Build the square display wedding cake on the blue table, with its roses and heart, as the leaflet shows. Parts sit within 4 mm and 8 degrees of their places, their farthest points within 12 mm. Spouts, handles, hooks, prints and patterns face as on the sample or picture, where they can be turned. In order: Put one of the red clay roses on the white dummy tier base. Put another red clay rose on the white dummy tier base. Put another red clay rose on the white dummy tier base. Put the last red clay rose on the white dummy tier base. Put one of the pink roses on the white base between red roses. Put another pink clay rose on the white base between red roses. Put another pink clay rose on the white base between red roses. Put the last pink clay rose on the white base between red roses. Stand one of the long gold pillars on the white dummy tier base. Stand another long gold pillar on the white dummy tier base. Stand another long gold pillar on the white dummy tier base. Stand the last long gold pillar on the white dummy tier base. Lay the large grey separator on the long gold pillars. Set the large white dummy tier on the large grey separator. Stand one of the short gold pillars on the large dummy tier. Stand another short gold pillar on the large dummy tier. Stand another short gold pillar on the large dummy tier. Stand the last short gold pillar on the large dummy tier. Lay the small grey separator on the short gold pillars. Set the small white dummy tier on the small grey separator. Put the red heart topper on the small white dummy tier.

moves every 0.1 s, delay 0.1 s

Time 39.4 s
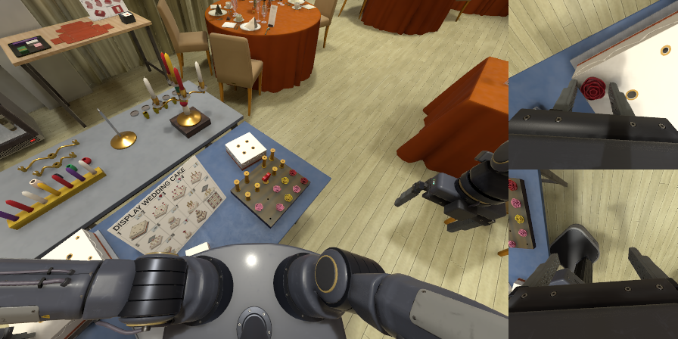C556 R606615293500600500584500445110e570536227 L330690217500600500471500596049e373575252 E499556

L501497500
L500488500
L501478502
L504473513
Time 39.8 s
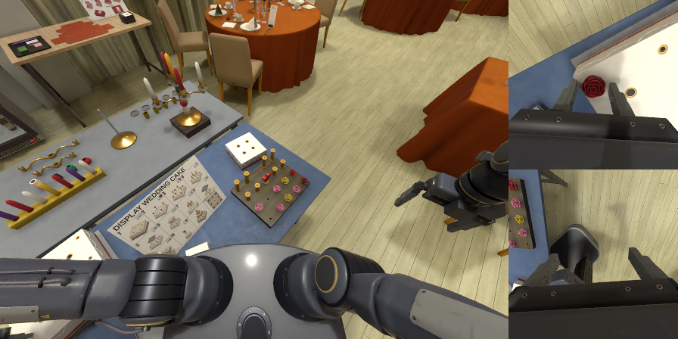C556 R606615293500600500584500445110e570536227 L330687217500600500471500596049e373574252 E499556

L508473527
L512475542500502500500
L515477553500505500500
L519479562500510500500
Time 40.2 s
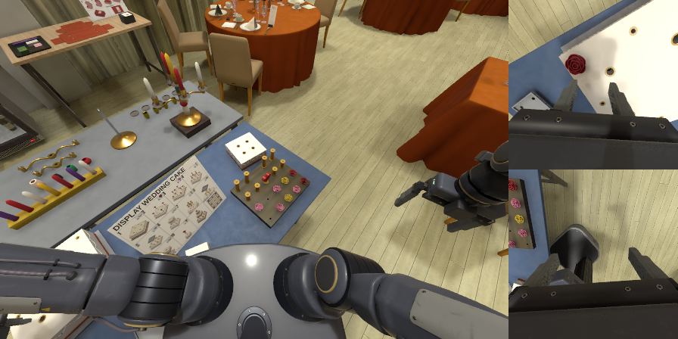C556 R606615293500600500584500445110e570536227 L333676230499600500473500596049e379564258 E499556

L521482562500513501500
L523483562500515501500
L524483560500516501500
L525483561500516501500
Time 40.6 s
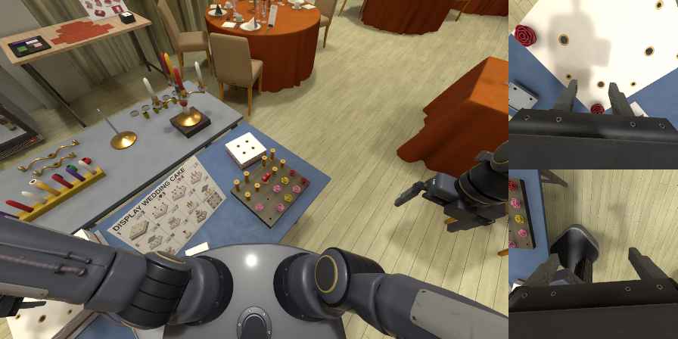C556 R606615293500600500584500445110e570536227 L342669255498600500491500600049e391552267 E499556

L526483560500516501500
L528483559500516501500
L529482559501517502500
L531482557501518502500
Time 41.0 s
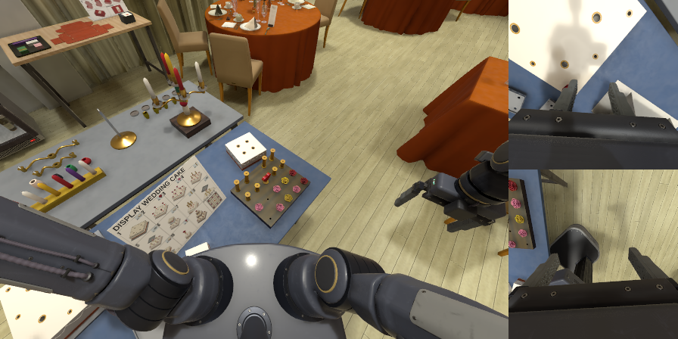C556 R606615293500600500584500445110e570536227 L353662281496600500515500599049e402543271 E499556

L533483555501518501500
L536483556501518501500
L536483554501517501500
L539483552501518501500
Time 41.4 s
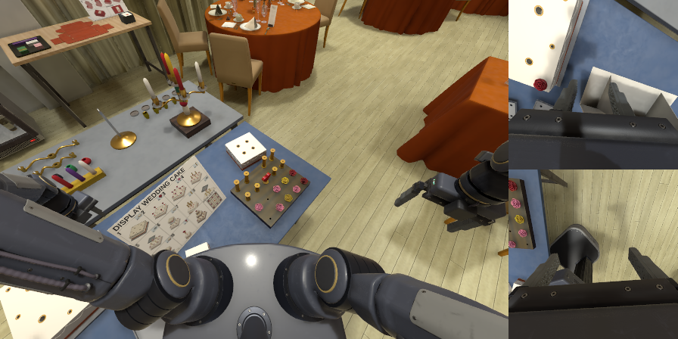C556 R606615293500600500584500445110e570536227 L366655304493600503539500592049e411538270 E499556

L542483553501519501500
L544484550501519501500
L546485549501519501500
L548487546501519501500
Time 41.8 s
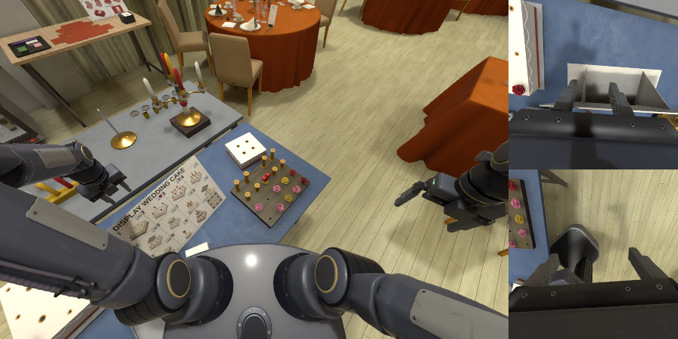C556 R606615293500600500584500445110e570536227 L383648325493600505562500578049e415536271 E499556

L551490546502520501500
L552494542502520501500
L554497540502520501500
L557498538502520501500
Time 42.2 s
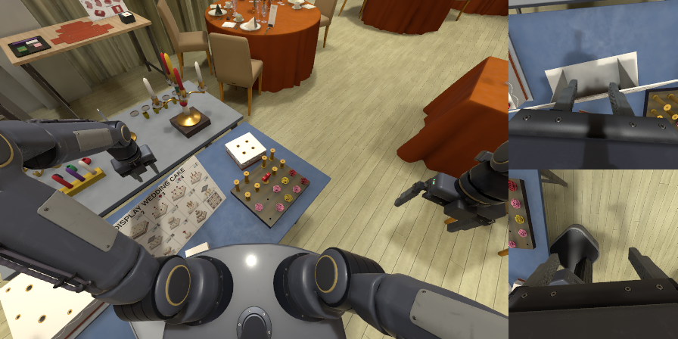C556 R606615293500600500584500445110e570536227 L405645344493599509582501557049e419537277 E499556

L558499535502520500500
L559499532502520500500
L561500530502520500500
L563501527502520500500
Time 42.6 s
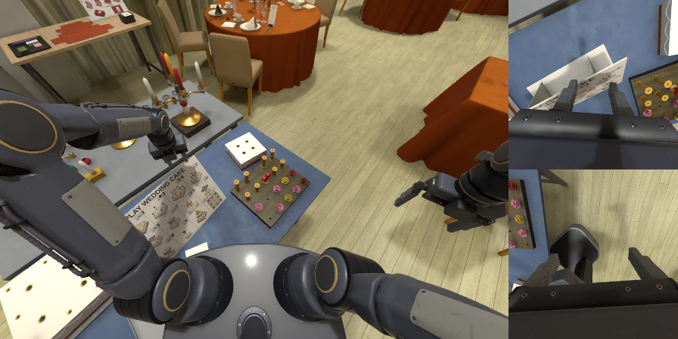C556 R606615293500600500584500445110e570536227 L429644358495599513595500532049e424538287 E499556

L564502524502520500500
L565506521503519500500
L563512518503518500500e521513526
L563518515502518499500e523516529
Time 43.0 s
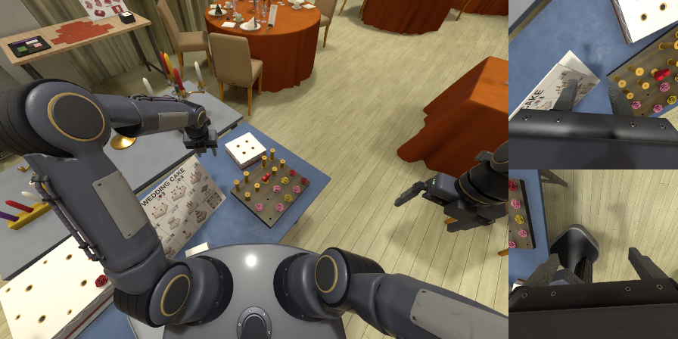C556 R606615293500600500584500445110e569536227 L455646368499599517600500505049e433541298 E499556

L563523512502518499500e527518529
L562525510502517499500e530519528
L561526507502517500500
L562527506502517499500
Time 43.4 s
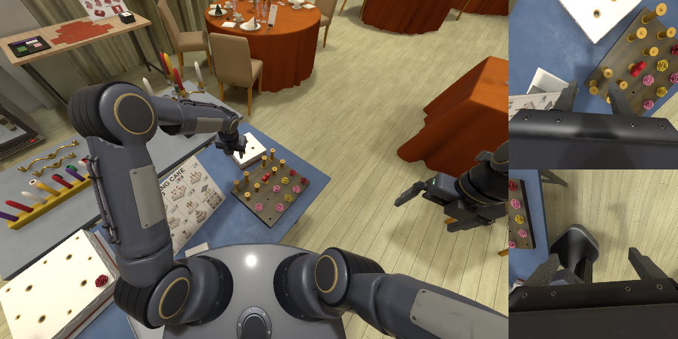C556 R606615293500600500584500445110e569536227 L481656374504598519598500480049e444549309 E498556

L561527504502516499500
L562527503502516499500
L561527501502515499500
L562527498501515499500
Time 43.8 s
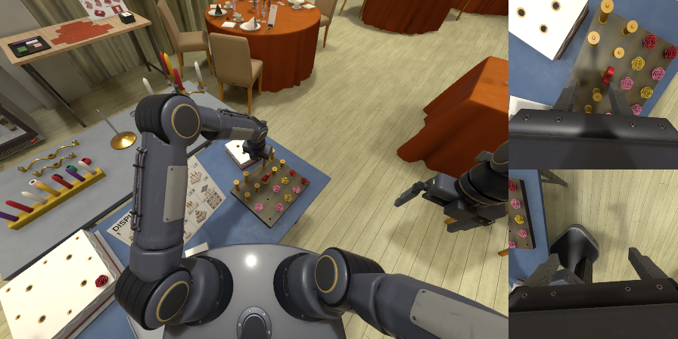C556 R606615293500600500584500445110e569536227 L507668376509598519590500457049e459559319 E499556

L561527497501515499500
L562527496502515499500
L561527495502514499500
L561527493501513498500
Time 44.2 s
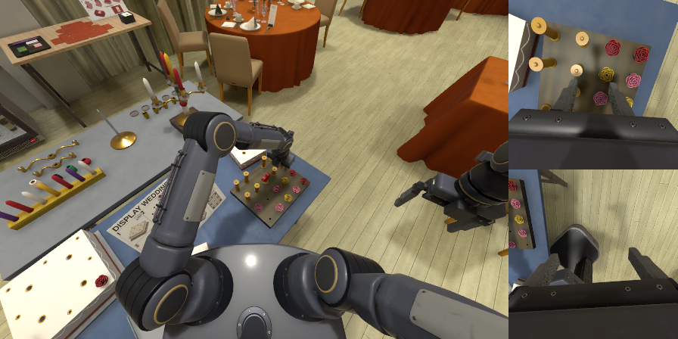C556 R606615293500600500584500445110e569536226 L533680375513597518579500439049e474573324 E499556

L558526493501510498500
L550522493501506499500
L540517494
L529512495
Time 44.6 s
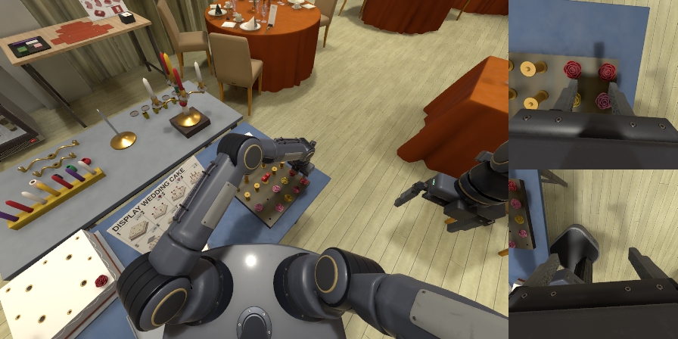C556 R606615293500600500584500445110e569536226 L555690372516597517571500430049e489590323 E499556

L518508496
L508503498
L502500499
hold
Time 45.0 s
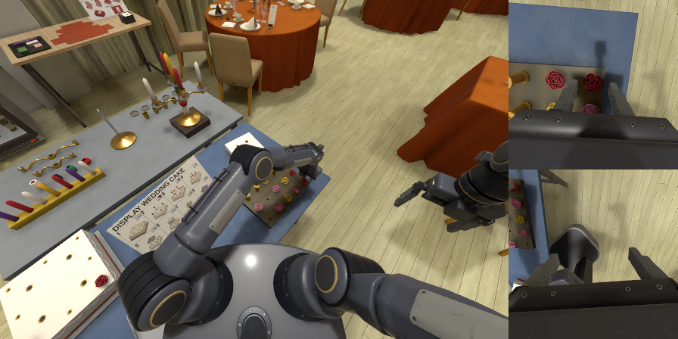C556 R606615293500600500584500445110e569536226 L562693371517597517571500430049e496598321 E499556

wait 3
L498499499
L497499499
hold
hold
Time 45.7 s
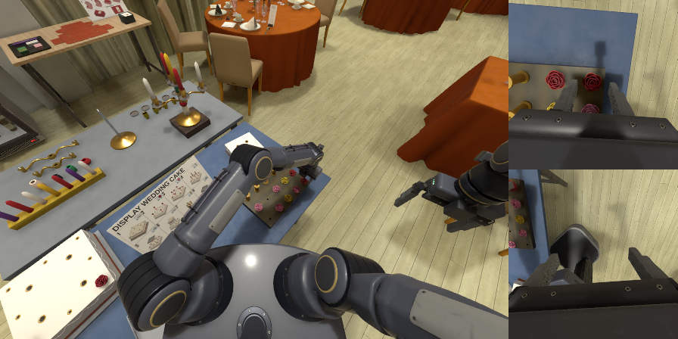C556 R606615293500600500584500445110e569536226 L562693371517597517571500430049e496598321 E499556

hold
L500506499
L500513500
L499519500
L499517500
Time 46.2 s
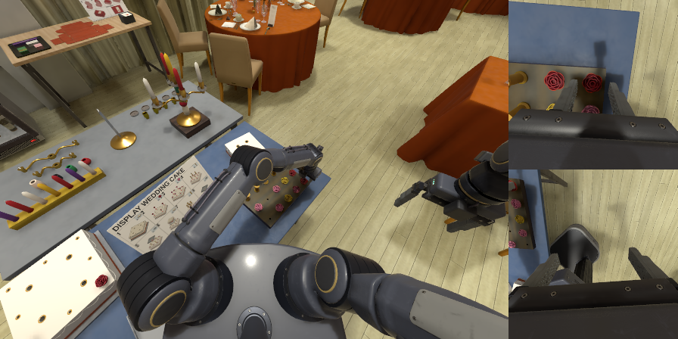C556 R606615293500600500584500445110e569536227 L562696371517597517571500430049e497600321 E499556

L499516499
L499512499
L499511499
L499509499
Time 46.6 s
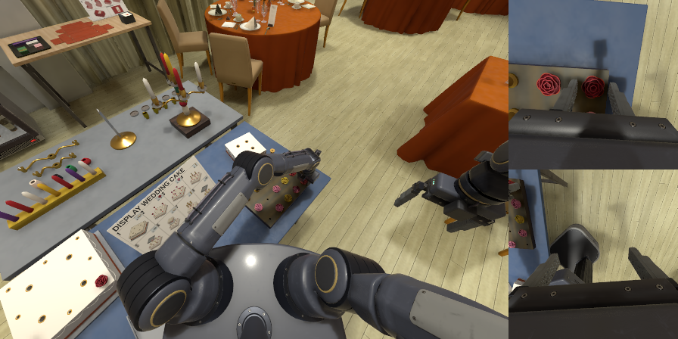C556 R606615293500600500584500445110e569536226 L562703371517597517571500430049e497605321 E499556

L499506499
hold
hold
L500499499500500500481
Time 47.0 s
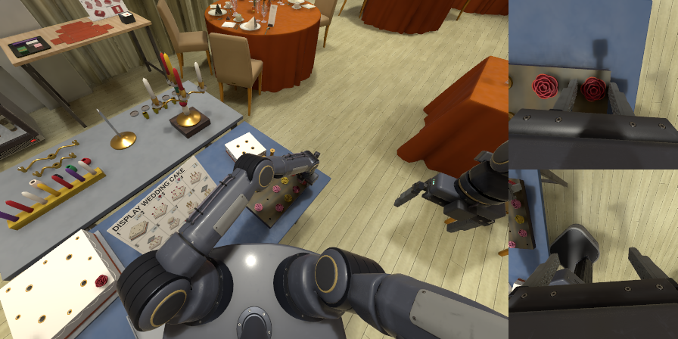C556 R606615293500600500584500445110e569536226 L562706371517597517571500430049e498608321 E499556

hold
hold
L499499499
hold
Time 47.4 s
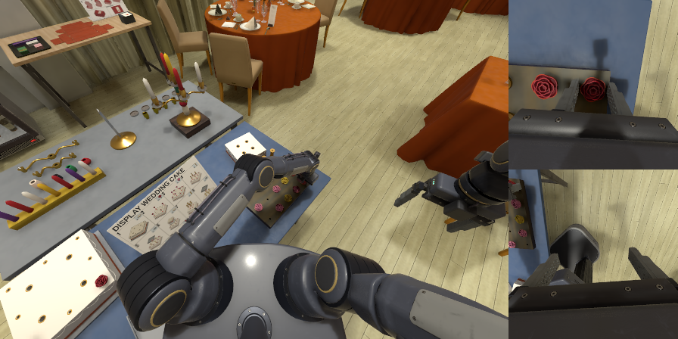C556 R606615293500600500584500445110e569536226 L562706371517597517571500430038e498608321 E499556

hold
hold
L499499499500500500494
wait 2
L499495499
L499490499
L500483499
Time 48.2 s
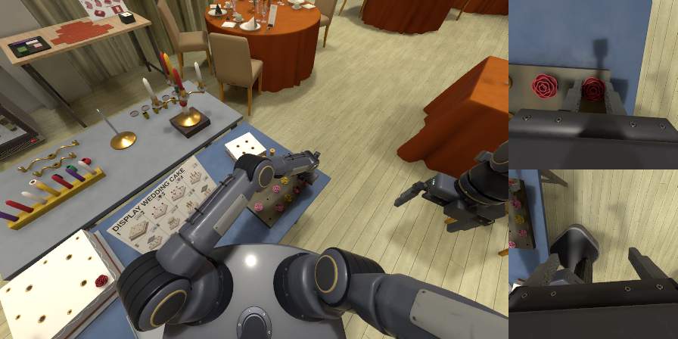C556 R606615293500600500584500445110e569536226 L562705371517597517571500430034e498607321 E499556

L497478499
L487474498
L474473497500499500500e479462506
L458471495500496500500e470452506
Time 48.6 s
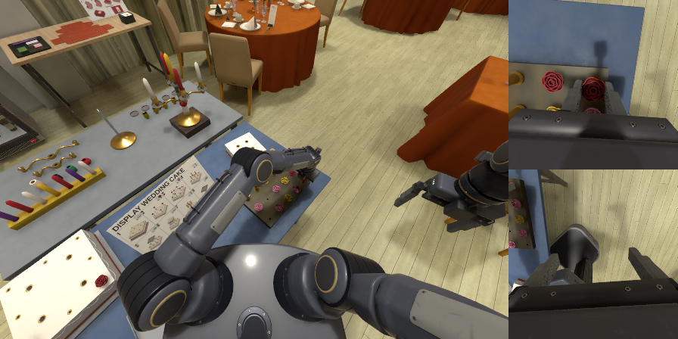C556 R606615293500600500584500445110e569536226 L560697371517597517571500430034e496599322 E499556

L447470493500492500500e465448503
L440470492500488500500e465446496
L438471491499486500500
L436472491499484500500
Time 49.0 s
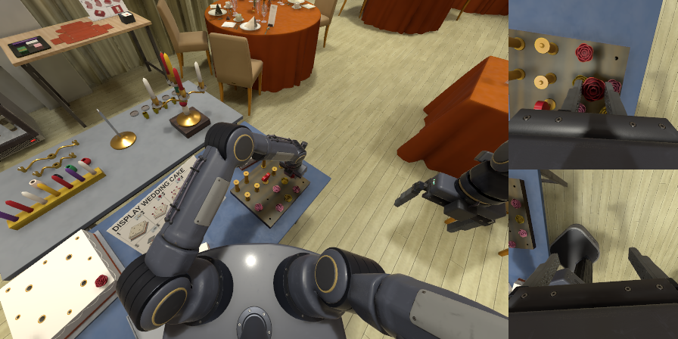C556 R606615293500600500584500445110e569536226 L541685369515597519578500437034e483578323 E499556

L436472490500484501500
L436473489500484501500
L437472489500484500500
L436473489500484500500
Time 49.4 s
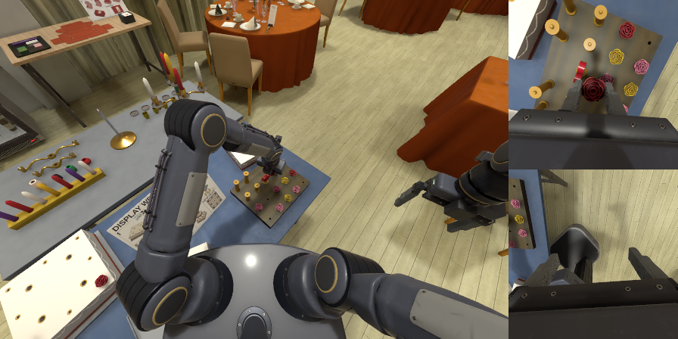C556 R606615293500600500584500445110e569536227 L515674365511597522590500456034e469560316 E499556

L436473488499484501500
L436473487499484501500
L437472486500484500500
L438472485500485500500
